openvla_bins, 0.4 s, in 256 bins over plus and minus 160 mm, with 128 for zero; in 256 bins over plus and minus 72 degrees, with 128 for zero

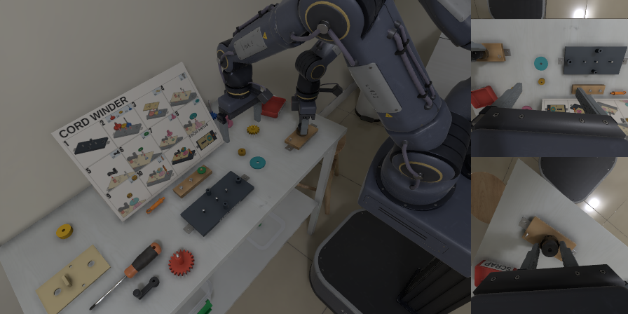R 229 -105 948, 8 67 73, -6 74 -67, 41. L 19 -85 799, 8 67 74, -75 53 -40, 110. Base. Camera 696, -8 -67 -74

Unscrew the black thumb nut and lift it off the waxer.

127 128 128 135 185 190 94 128 128 128 128 128 128 255 128 128 128
